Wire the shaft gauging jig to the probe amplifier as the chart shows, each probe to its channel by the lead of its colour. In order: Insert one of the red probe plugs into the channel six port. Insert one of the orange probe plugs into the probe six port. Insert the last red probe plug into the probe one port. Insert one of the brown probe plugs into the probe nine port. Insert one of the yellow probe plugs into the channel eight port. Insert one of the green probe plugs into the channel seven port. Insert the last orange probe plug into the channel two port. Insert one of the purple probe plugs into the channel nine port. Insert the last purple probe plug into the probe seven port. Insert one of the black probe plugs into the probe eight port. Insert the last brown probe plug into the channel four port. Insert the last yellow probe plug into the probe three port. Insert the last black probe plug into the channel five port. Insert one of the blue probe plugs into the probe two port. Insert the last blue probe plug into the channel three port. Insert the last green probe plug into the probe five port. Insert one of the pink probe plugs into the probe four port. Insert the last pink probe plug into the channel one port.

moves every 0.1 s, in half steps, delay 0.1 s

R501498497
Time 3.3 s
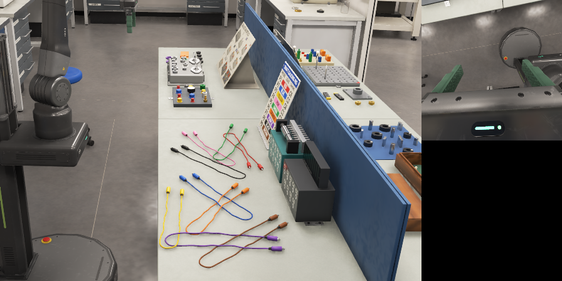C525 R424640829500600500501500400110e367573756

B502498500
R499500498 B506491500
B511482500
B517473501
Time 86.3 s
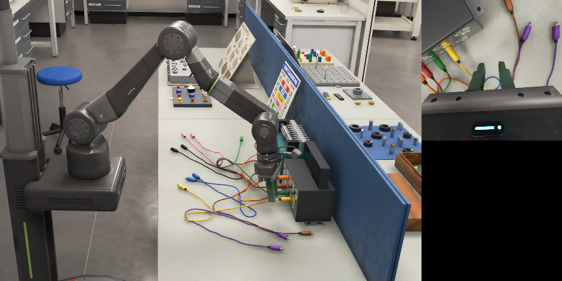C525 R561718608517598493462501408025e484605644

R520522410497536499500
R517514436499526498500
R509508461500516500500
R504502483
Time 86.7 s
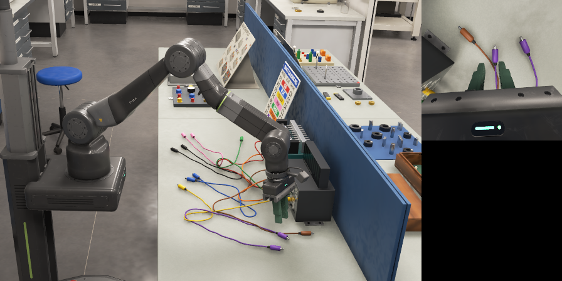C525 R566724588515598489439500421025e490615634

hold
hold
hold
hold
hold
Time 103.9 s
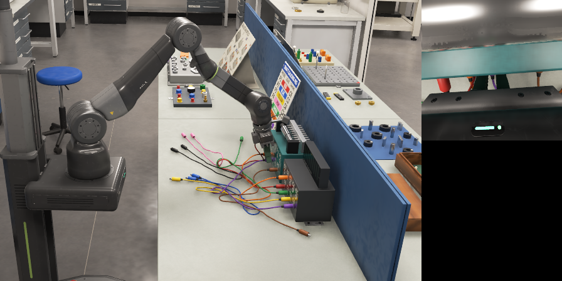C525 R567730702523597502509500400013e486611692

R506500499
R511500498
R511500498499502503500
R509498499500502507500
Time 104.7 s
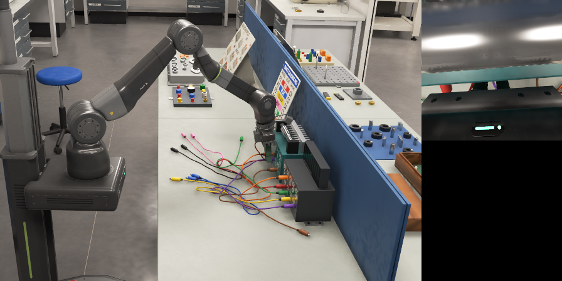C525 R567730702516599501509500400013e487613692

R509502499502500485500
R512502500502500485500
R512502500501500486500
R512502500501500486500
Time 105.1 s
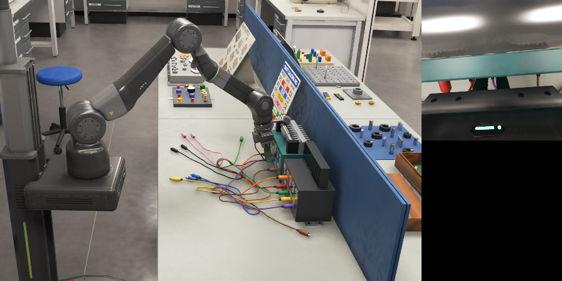C525 R567730702521598502509500400013e486612692

R512504500501500483500
R512504500502500485500
R512502500500500493500
R512500500499500503500
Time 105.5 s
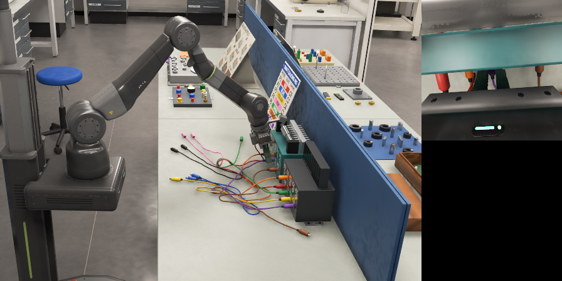C525 R567730702529596502509499400013e485610692

R512498500500500507500
R511498498500500507500
R508500497
R503500498
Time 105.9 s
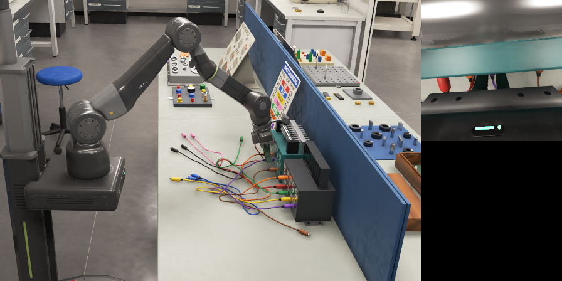C525 R567730702524597501509499400013e486611692

R501500497501500497500
R499500498
hold
hold
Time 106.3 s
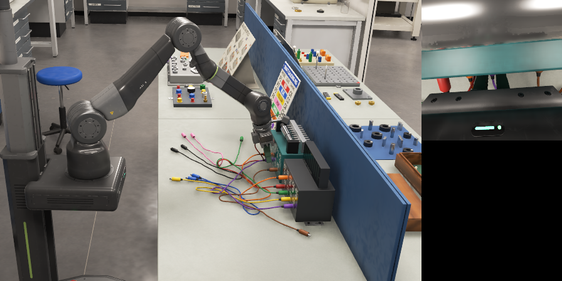C525 R567730702524597502509500400013e485611692

R496500498
R491500496
R483500496
R476500496
R472500496
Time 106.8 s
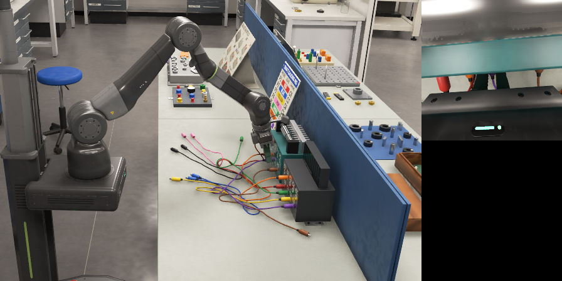C525 R567730702525597502509500400013e485610692

R475498497
R492498498
R499500498
hold
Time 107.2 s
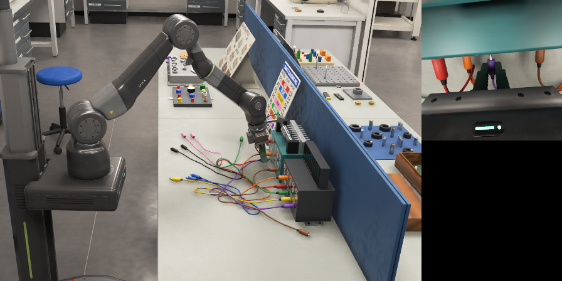C525 R563730702524597502509499400013e483609692

hold
hold
R500496500501500502500
R500496500501500506500
R502494499501500506500
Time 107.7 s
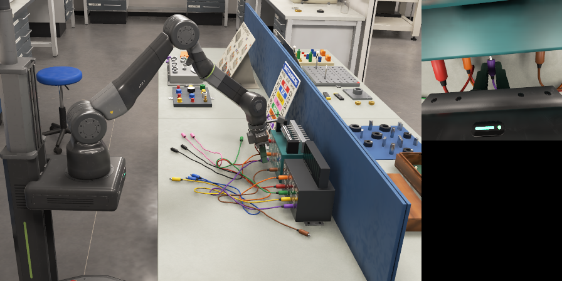C525 R563730702524597502509500400013e484609692

R502494499501500506500
R504496500
R509498499
R509500499
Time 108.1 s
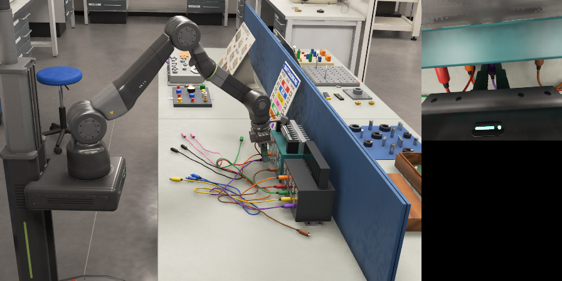C525 R564730702519598503509501400013e485610691

R509500499
R514496501
R514498501
R517498501
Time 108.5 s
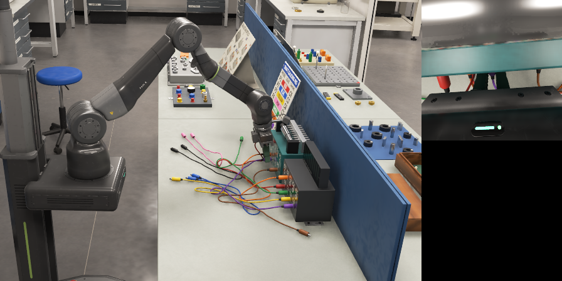C525 R566730702518598502509501400013e486611691

hold
R514498501
R504498500
R499498498
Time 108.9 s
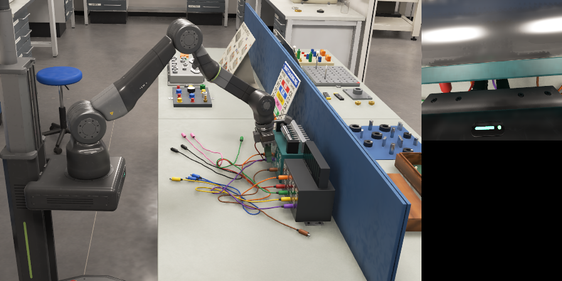C525 R567730702518598502509501400013e487612691

R497498499
R494498499
hold
hold
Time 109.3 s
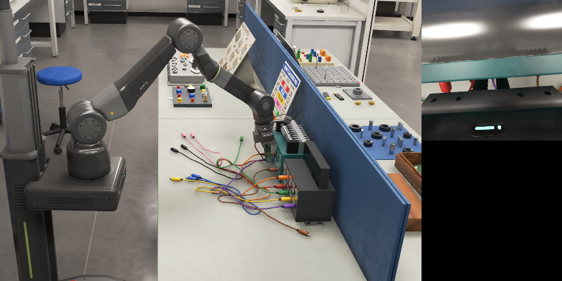C525 R567730702519598503509501400013e486612691

R494498499498500501511
hold
R494498499500500500500
hold
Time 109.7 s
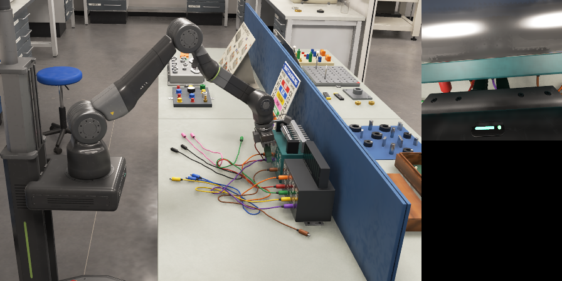C525 R567730702519598502509500400013e486612692

hold
hold
R499494498
R496484498
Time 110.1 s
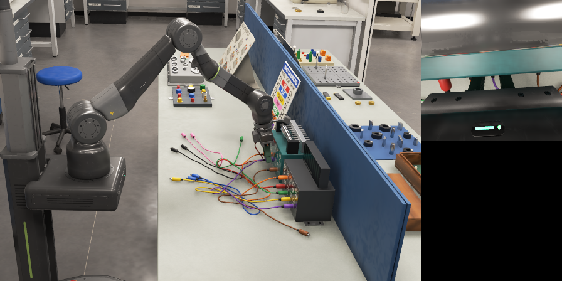C525 R567730702519598502509500400024e486611692

R487466498500498500500
R468440501500492500500
R448420506500484500500
R426414510500476500500
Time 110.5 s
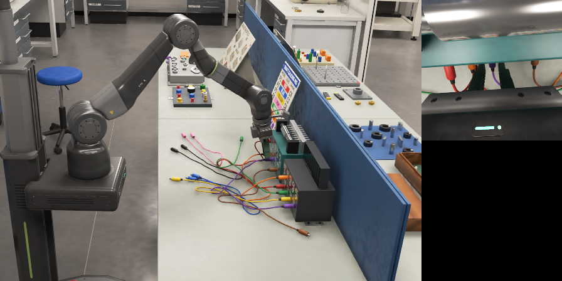C525 R565725702519598502510500401024e482606690

R413416511500472500500
R408416515500468500500
R405416514500466500503
R406418516499466503500
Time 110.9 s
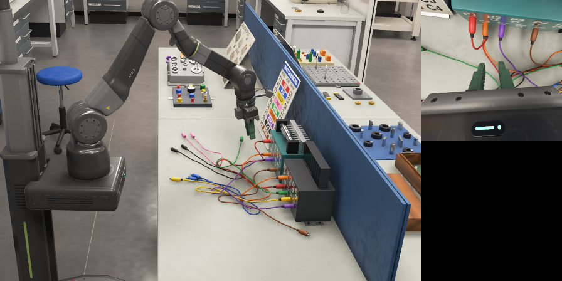C525 R549707704519598506528500404024e464591687

R403428518499460503500
R397450528501446502500
R397484538500432500500
R407526551498420501500
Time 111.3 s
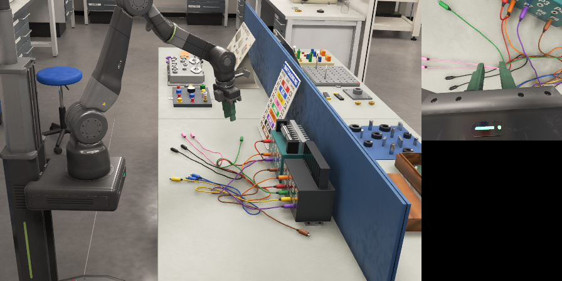C525 R526691709516598512559500419027e444580681

R419560555498412501500
R426574555499410503500
R427576552501410502500
R427576552500412500500
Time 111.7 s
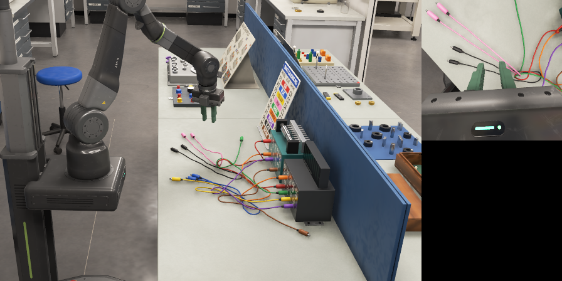C525 R510698719508598517592499460027e441580685

R426576551500414500500
R431572548500416500500
R440562540500426500500
R455546530500444500500
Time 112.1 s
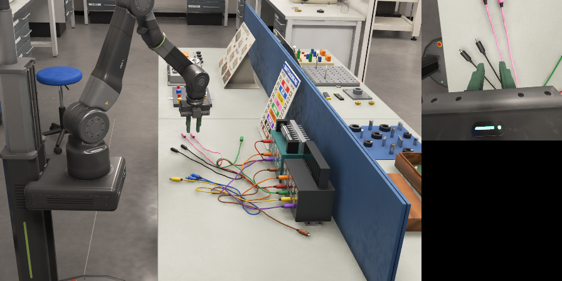C525 R493717731494598517595500531027e446585696

R469528519502464499500
R485512507502484499500
hold
hold
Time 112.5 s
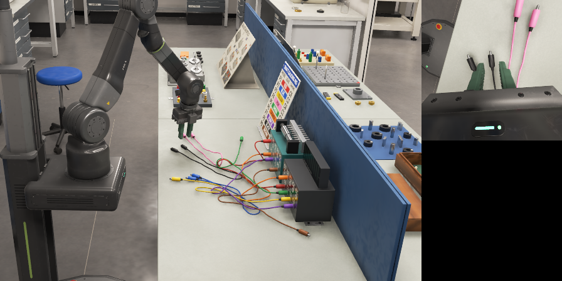C525 R486724736490598515582499557027e447588703

R499506498500500500500
R499514498
R499524498501498502500
R501530497
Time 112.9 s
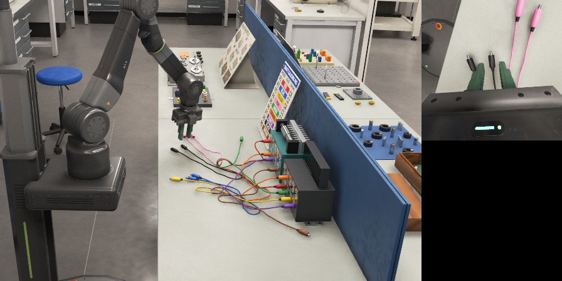C525 R486726736490598515582500557027e448589704

R501536497500498500500
R499536498500498500500
R497528499
R499518498
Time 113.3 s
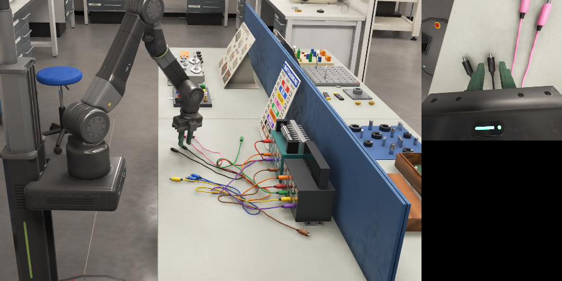C525 R486733736489598515581500559027e453593708

hold
hold
hold
R499498498500498500473
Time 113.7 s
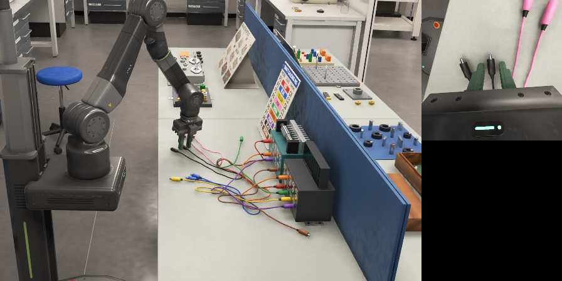C525 R486736736489598515581500559027e454595709

hold
hold
hold
hold
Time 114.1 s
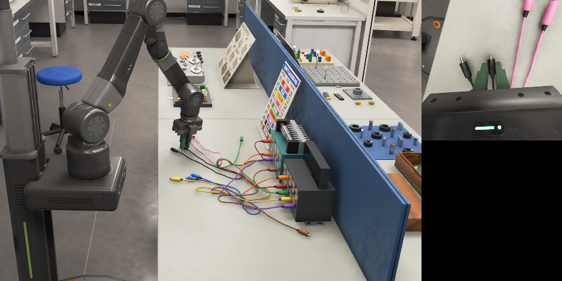C525 R486735736489598515581500559013e454595709

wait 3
R498488497
R500474496502504499500
R516452488502516499500
R536438475500532500500
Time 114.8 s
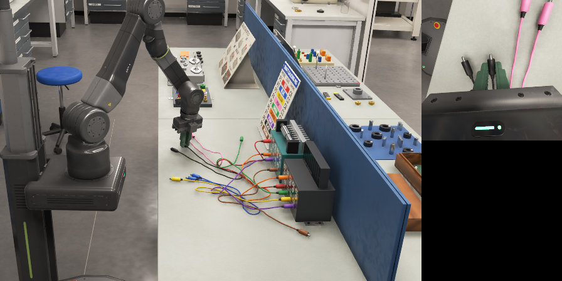C525 R487732736490598516582500557013e453593708

R567450456498556501500
R592474443500578500500
R607490437500588500500
R606492432500588500500
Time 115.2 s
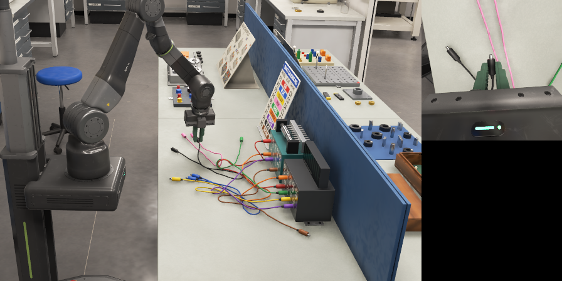C525 R503723726497598519599500515013e454589698

R604494433500588500500
R603494431499590498500
R603494431499590498500
R603494431499588498500
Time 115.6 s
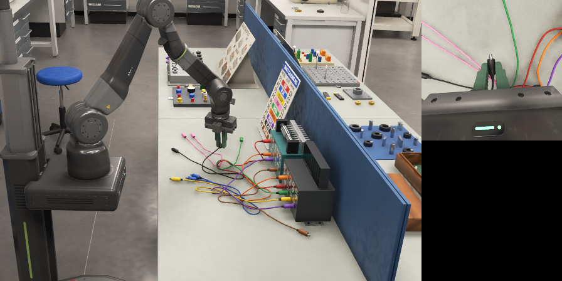C525 R525722712508598517587501451013e462591691

R603494431499588498500
R603494431499588498500
R604502433500586500500
R601512440500580500500
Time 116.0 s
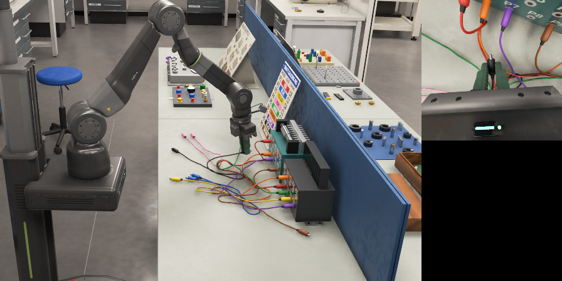C525 R548721698517598508540501408013e472596687

R577528462499552498500
R547536485499522498500
R524532497499506498500
R513520499
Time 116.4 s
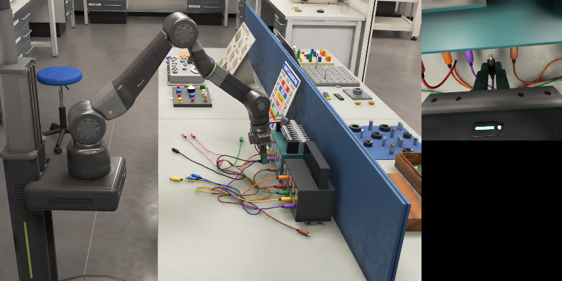C525 R563727691518598502509501400013e483606685

hold
hold
hold
hold
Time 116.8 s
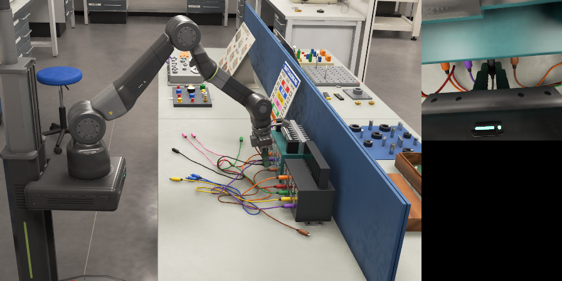C525 R564729691519598502509500400013e485608686

R498500501
hold
hold
R497498499
hold
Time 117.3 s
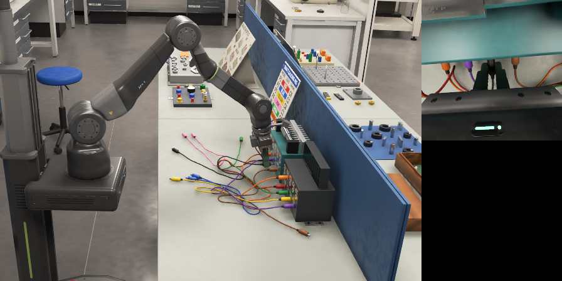C525 R564729691519598502509500400013e485608686

hold
hold
hold
R503498498
R508496497
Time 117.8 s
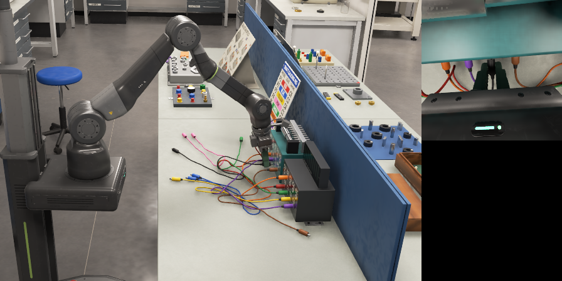C525 R564729691519598502509500400013e485608686

R509498499
R510498501
R510498501
R512498500
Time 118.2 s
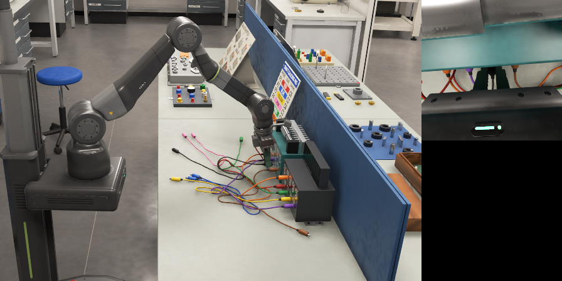C525 R566729691518598502509500400013e486609686

R513498502
R514498501
R517498501
R517498501500500496500
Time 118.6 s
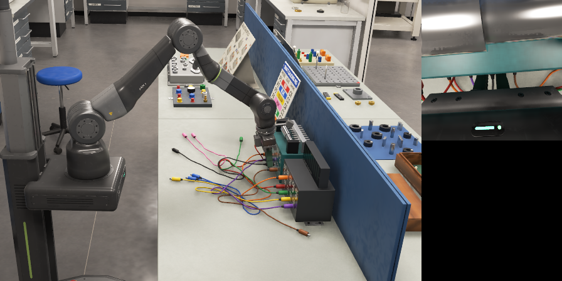C525 R567729691517599502509500400013e487611686

hold
R504498500
R500498500
R497498499
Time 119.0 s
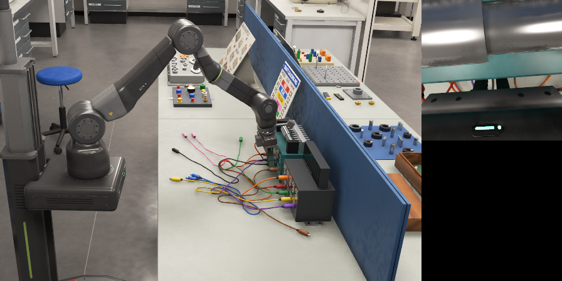C525 R568729692518598501509500400013e488611686

R496498500
hold
hold
R494498499500500500512
